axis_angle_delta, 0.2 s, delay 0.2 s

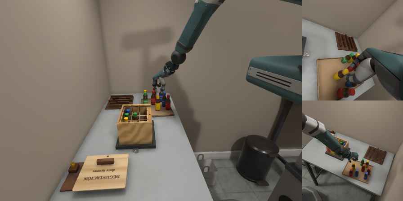R 488 448 942, -1 0 -100, 71 70 -1, 14, tips 15 26 124, 15 67 126, 6 44 74. Base. Camera -320 537 1254, 91 -5 -42, -6 -100 -1

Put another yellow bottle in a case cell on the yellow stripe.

position: 0.7 -0.4 -0.5; rotation: 0.03 -0.91 -0.42 0.6; gripper: 1.4; thumb: 0.0 0.0 0.0; index: -0.1 0.1 0.0; middle: 0.0 0.0 0.0
